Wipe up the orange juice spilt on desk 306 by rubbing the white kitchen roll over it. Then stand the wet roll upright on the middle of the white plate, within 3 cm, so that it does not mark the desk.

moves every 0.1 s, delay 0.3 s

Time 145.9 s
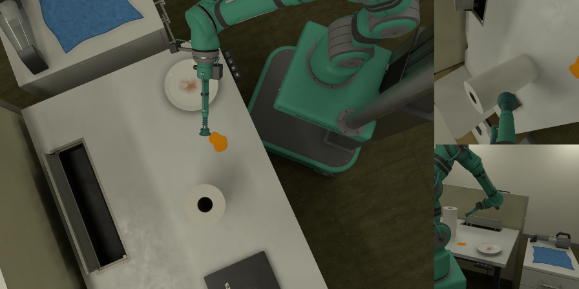C582 R490780293498548412525585546040e566683359

R500518484481499502500
R500519484481499502500
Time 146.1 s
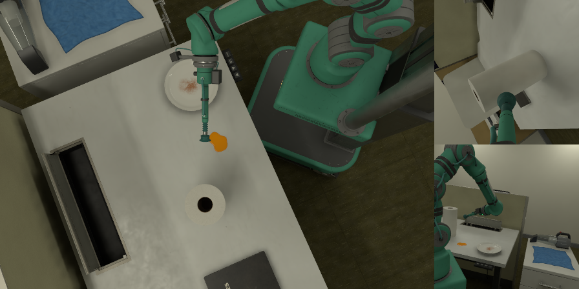C582 R489784289499535406523591534040e557688359

R501518485483499502500
R501516487486499501500
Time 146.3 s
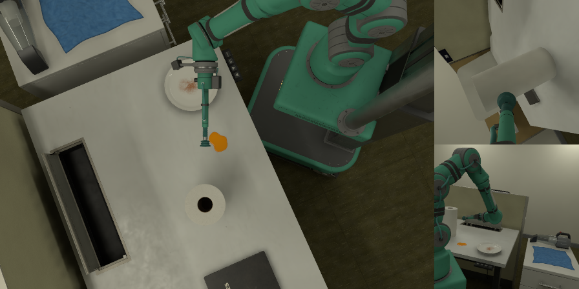C582 R489788285500522402522595521040e547695359

R501511490490499501500
R501507493
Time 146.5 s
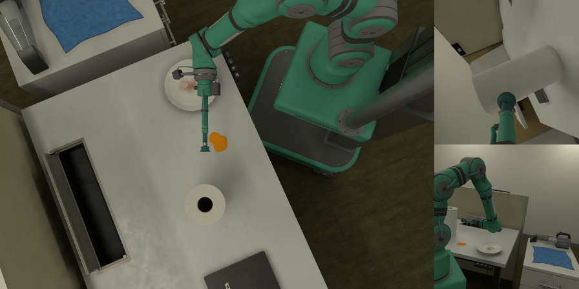C582 R489793282501509400521597509040e538703358

R501503496
hold
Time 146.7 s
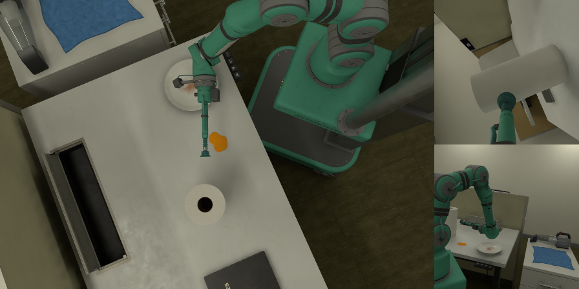C582 R489796280502501400520598501040e532709357

hold
R501499501
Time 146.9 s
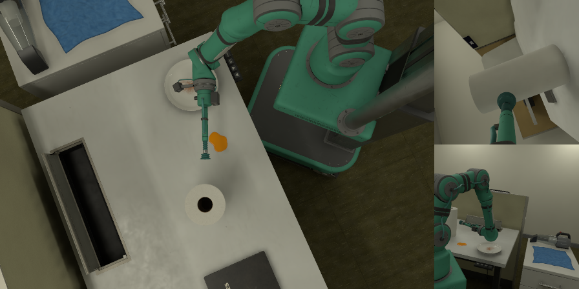C582 R489797278502500400520598500040e531711357

hold
hold
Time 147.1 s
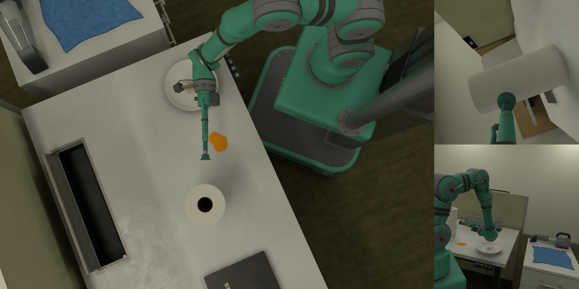C582 R489797278501500400520598500040e531711357

R501498501
hold
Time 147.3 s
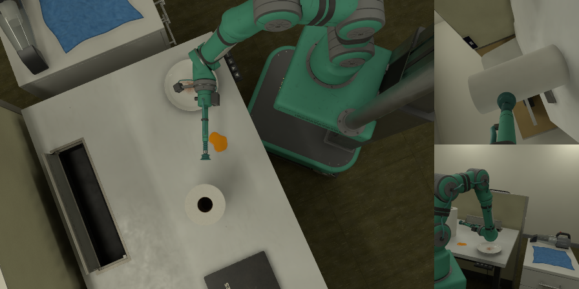C582 R489797279501500400520598500040e531710357

hold
R501499499500500500460
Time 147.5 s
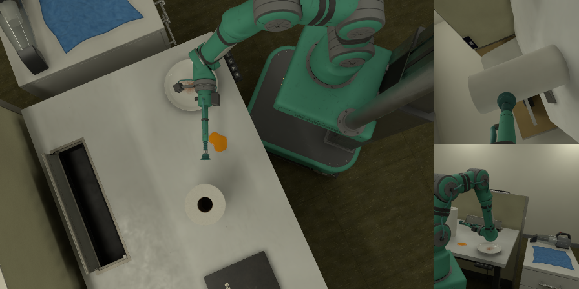C582 R489797279501500400520598500040e532710357

R501499492
R501500484
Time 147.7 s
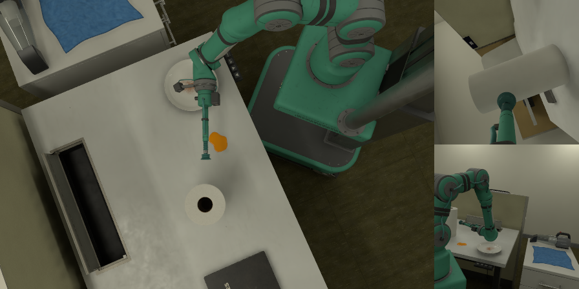C582 R489796279501500400520598500040e532710357

R501500477
R501499473
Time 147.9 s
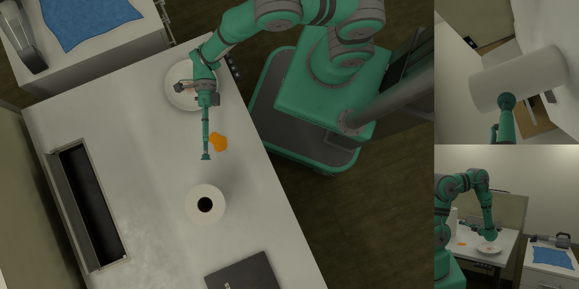C582 R490796277501500400520598500040e532710356

R502499474
R502500479
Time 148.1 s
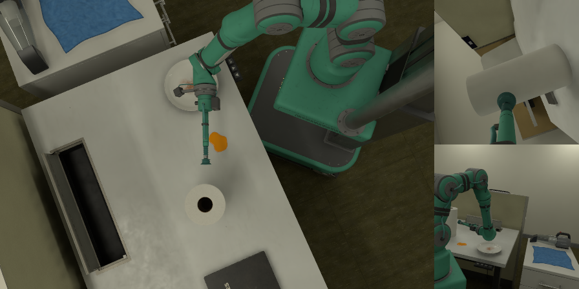C582 R490797272501500400520598500000e532711353

R501499485
R500499490
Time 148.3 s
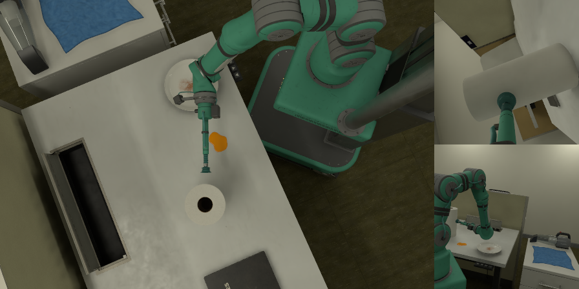C582 R490797266502500400520598500000e532711349

R501499492
R501499494
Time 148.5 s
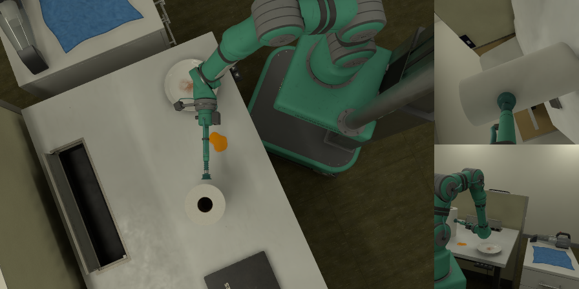C582 R490797262502500400520598500000e532711347

R501498497
R500496499
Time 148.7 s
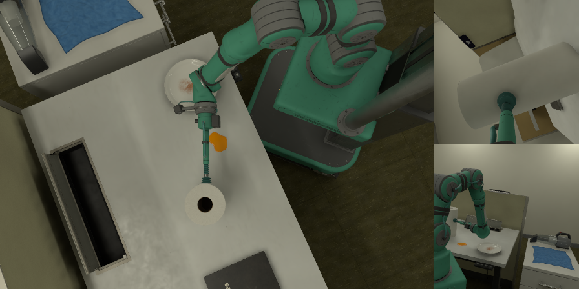C582 R490797261501500400520598500000e532711346

R500491499
R500487499
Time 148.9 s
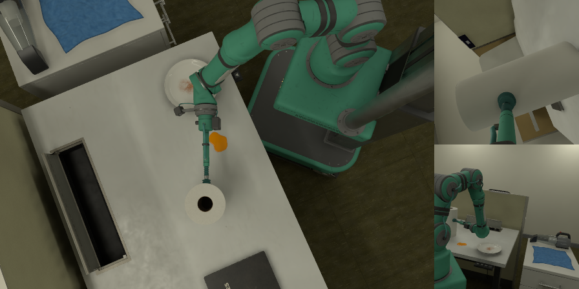C582 R490797260501500400520598500000e532711346

hold
R501496499
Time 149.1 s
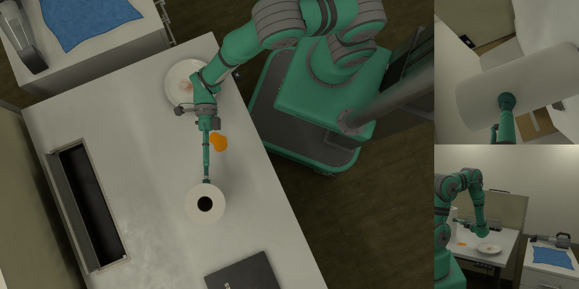C582 R490795260501500400520598500000e533710346

R501499499499500500500
hold
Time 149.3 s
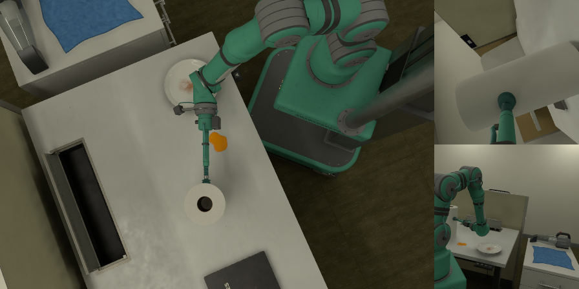C582 R490793260501500400520598501000e534708346

hold
R500499500
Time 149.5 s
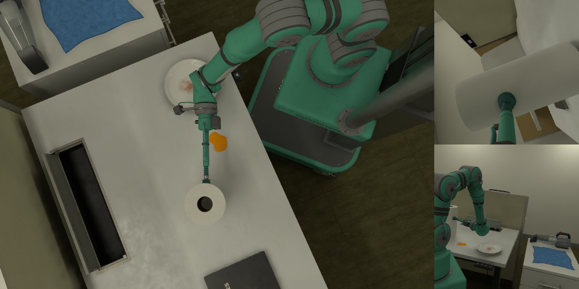C582 R490793260501500400520598500000e534708346

hold
R502497504
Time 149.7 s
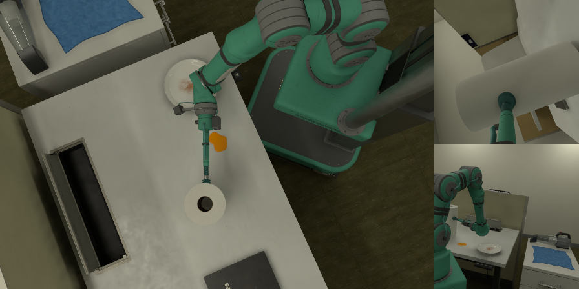C582 R490793260501500400520598500000e534708346

R505495513
R508493525
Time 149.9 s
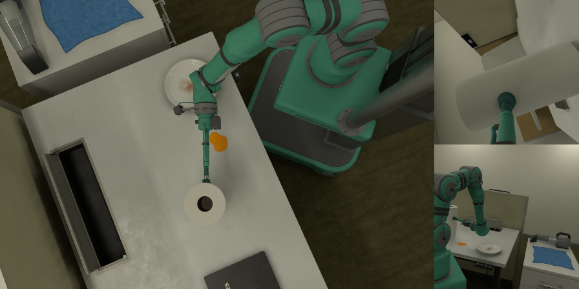C582 R490793260501500400520598500000e534708346

R511493536
R514495543
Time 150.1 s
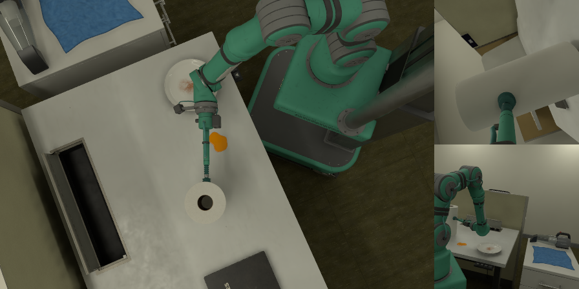C582 R491792263501500400520598500000e535707348

R515497546
R515500546
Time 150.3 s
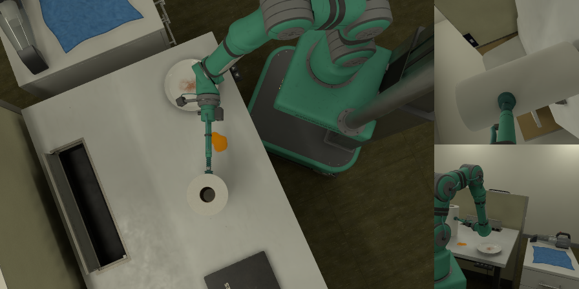C582 R493791271501500400520598500000e537705352

R515504546
R514508545
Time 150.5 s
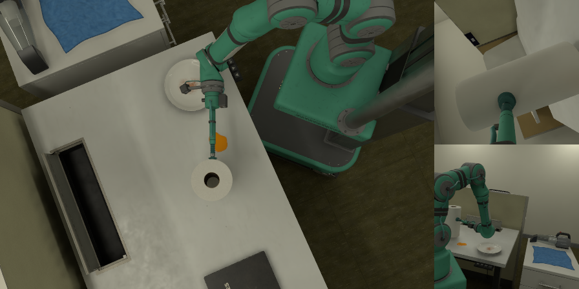C582 R496790281501500400520598500000e539704358

R513512542
R511514534
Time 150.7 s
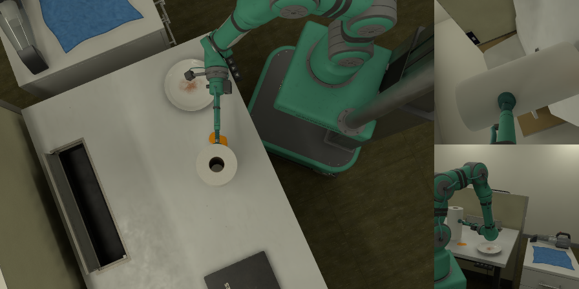C582 R500791291501500400520598500000e540704364

R509512526
R505508521
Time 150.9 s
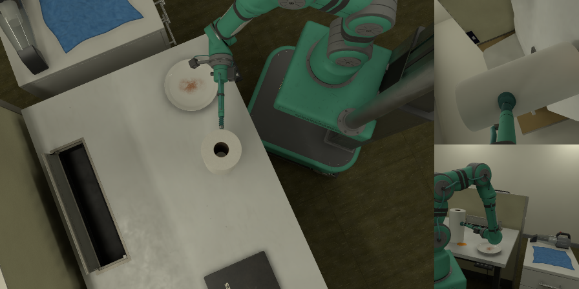C582 R502794301501500400520598500000e540706369

R500504521
R493502520
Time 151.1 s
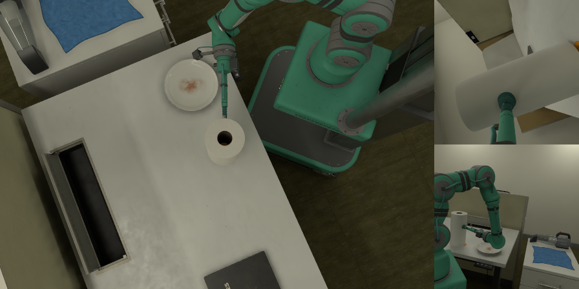C582 R504796307501500400520598500000e539708373

R485502516
R480501508
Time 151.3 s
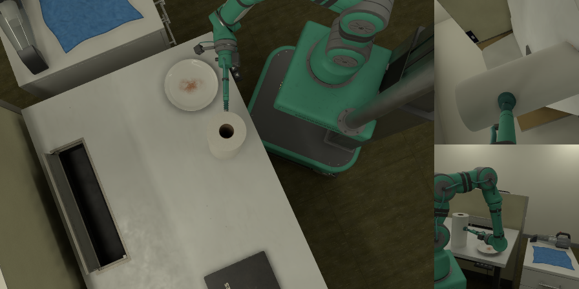C582 R504797312501499400520598499000e538709376

R478501498
R480501487
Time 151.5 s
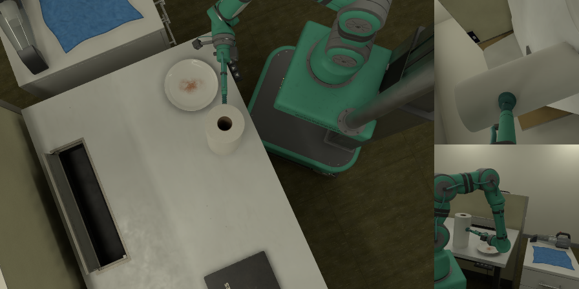C582 R501797316501499400520598499000e537710378

R486501479
R496502476
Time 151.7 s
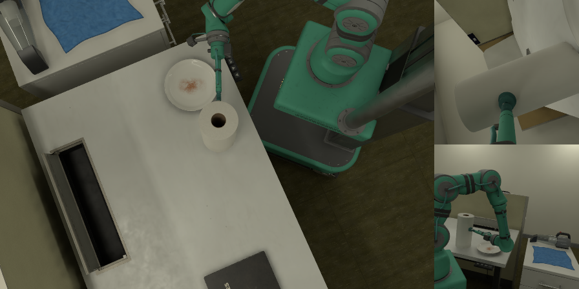C582 R497797316502499400520598500000e535711378

R507501476
R516501481
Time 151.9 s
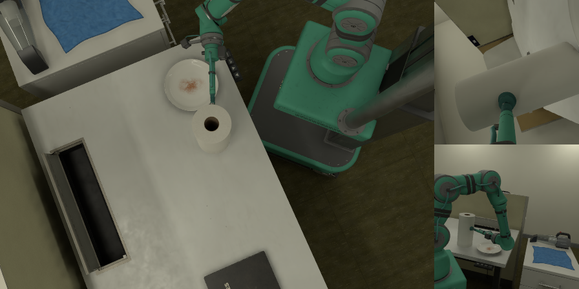C582 R493797312502500400520598500000e534711376

R522501489
R523501499
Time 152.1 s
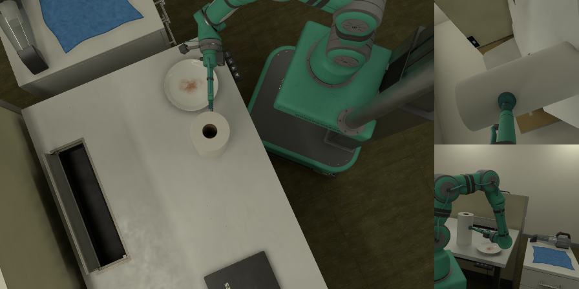C582 R494797308501500400520598500000e534710373

R522501508
R515501516
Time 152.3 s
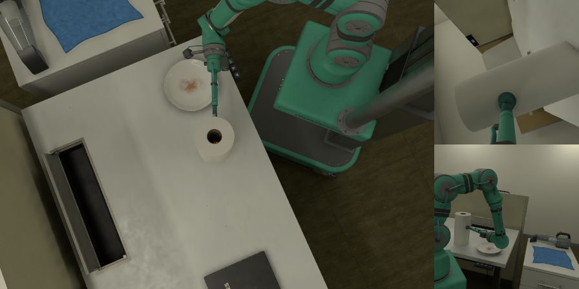C582 R499797305501500400520598500000e536709372

R505501521
R494501520
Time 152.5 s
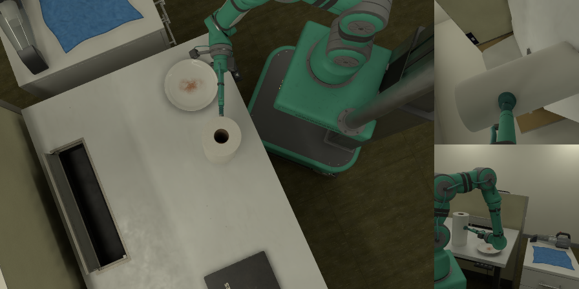C582 R503797307501499400519598500000e538708374

R485501516
R480501507
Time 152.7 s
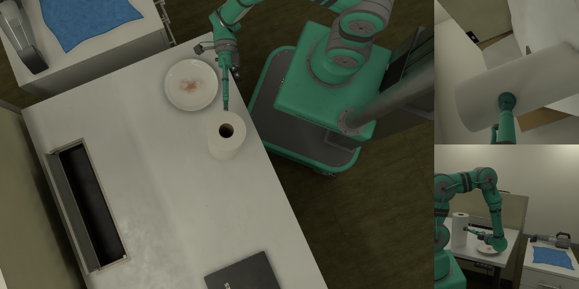C582 R505797312501499400520598499000e539709376

R477501497
R480501487
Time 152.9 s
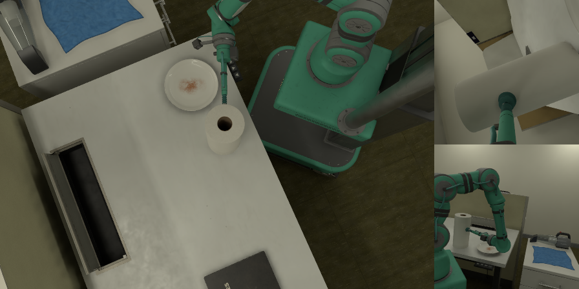C582 R502797316501499400520598499000e537710378

R487501480
R497501476
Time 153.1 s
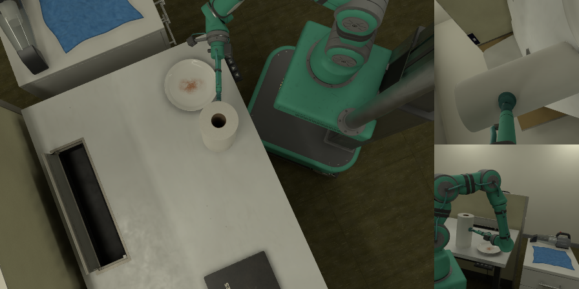C582 R497797316502499400520598500000e535711378

R507501476
R515501481
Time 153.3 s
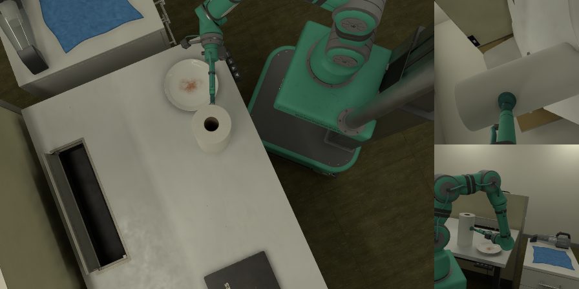C582 R493797312502500400519598500000e534711376

R522501489
R524501499
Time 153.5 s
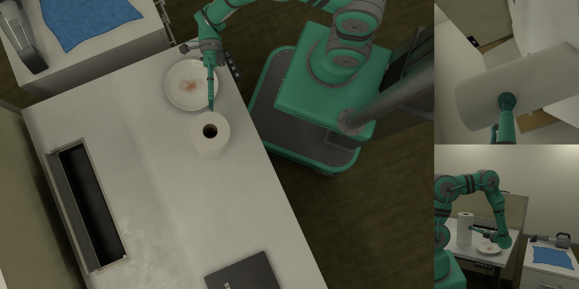C582 R494797307501500400520598500000e534710373

R522501509
R516498513
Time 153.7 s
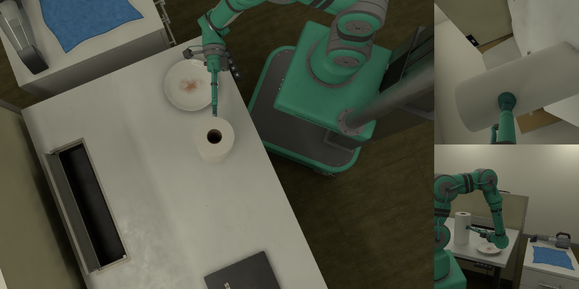C582 R499797305501500400520598500000e536709372

R509494510
R503492506
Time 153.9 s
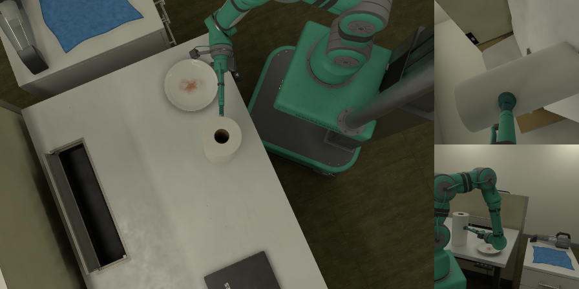C582 R503797307501499400519598500000e538709374

R501495502
hold
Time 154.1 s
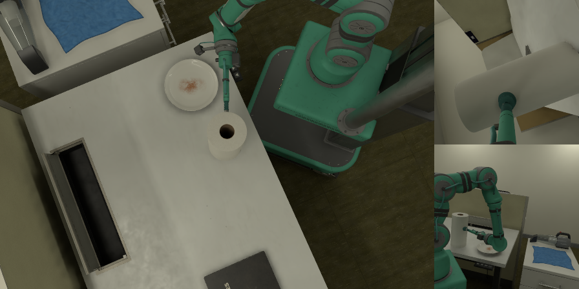C582 R505796310501500400520598500000e540707375

hold
hold
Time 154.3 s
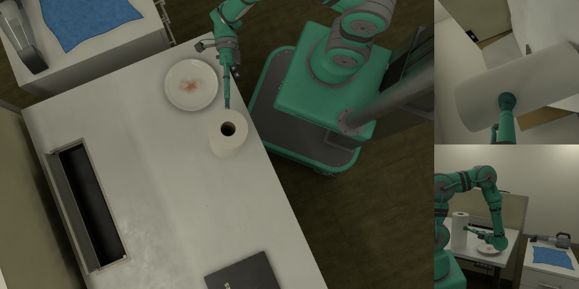C582 R506795311501500400520598500000e541707375

hold
R500499498
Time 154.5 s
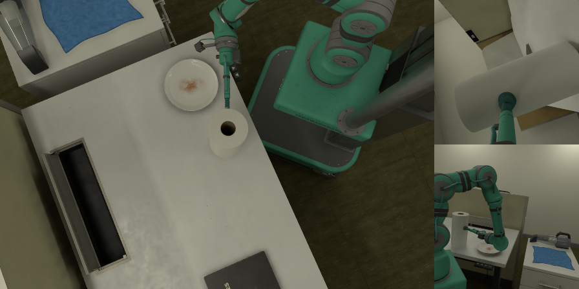C582 R506795311501500400520598500000e540707375

R500500497
R500500497
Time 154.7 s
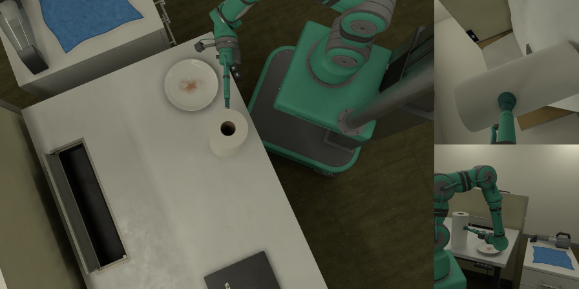C582 R506795311501500400520598500000e540707375

hold
hold
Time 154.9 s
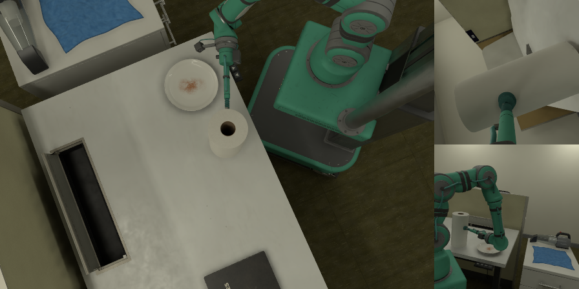C582 R505795310501500400520598500000e540707375

R497494506500502500500
R492488515500503500500
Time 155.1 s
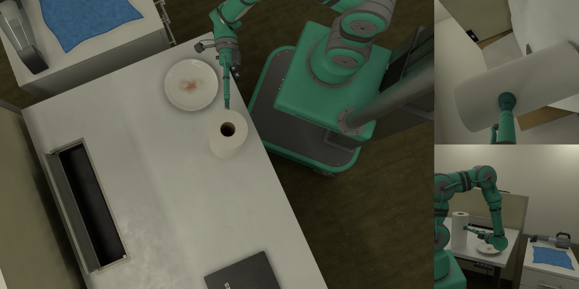C582 R505795310501500400520598500000e540707375

R487485524501504500500
R482485530500506500500
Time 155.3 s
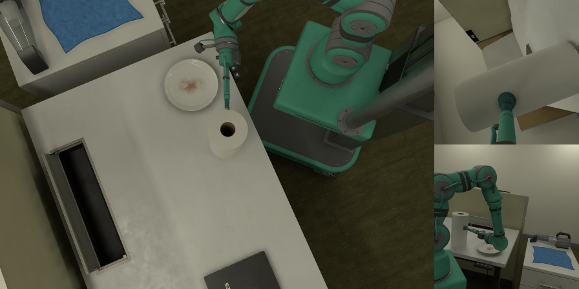C582 R505794311500500400520598500000e541706375

R480489535500507500500
R478494538500507500500
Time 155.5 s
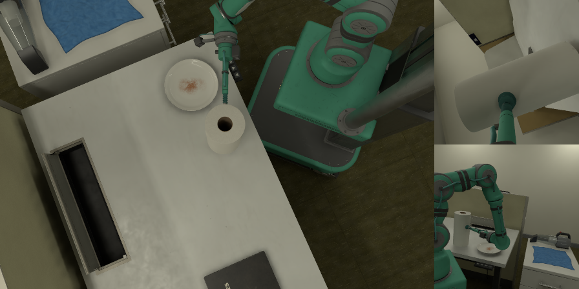C582 R502791317497501400520598500000e543704377

R478497539500507500500
R478499539500507500500
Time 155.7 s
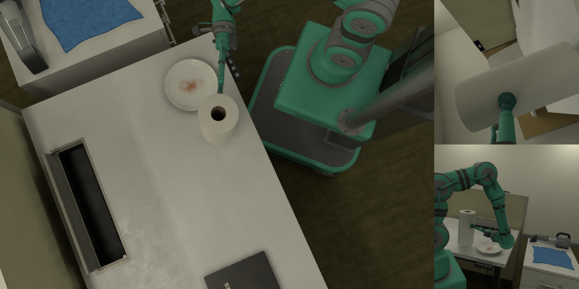C582 R498789325492501400520598499000e545703381

R478499539500507500500
R478499538500507500500
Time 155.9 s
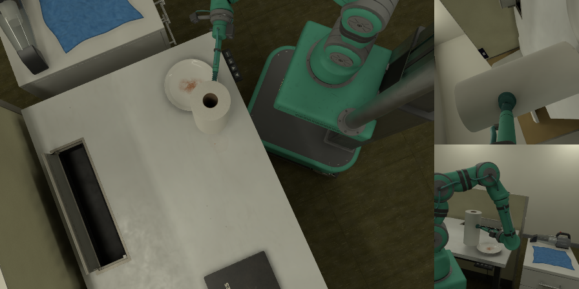C582 R493788334487501401520598498000e545704385

R481499534501506500500
R484499528500504500500
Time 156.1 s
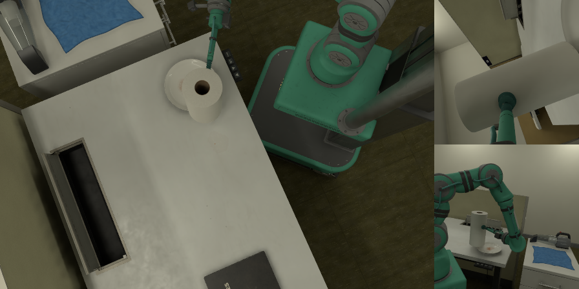C582 R488788343482501402520598497000e544706389

R488499520500502500500
R492500513
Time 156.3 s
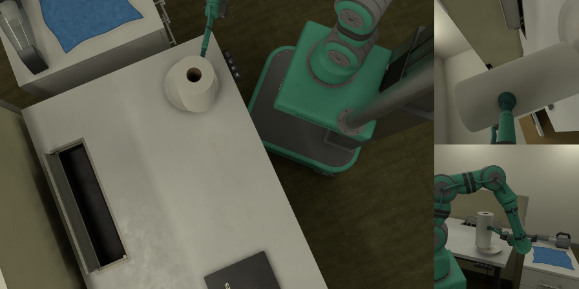C582 R483788351477502403520598497000e544707393

R496499506500501500500
hold
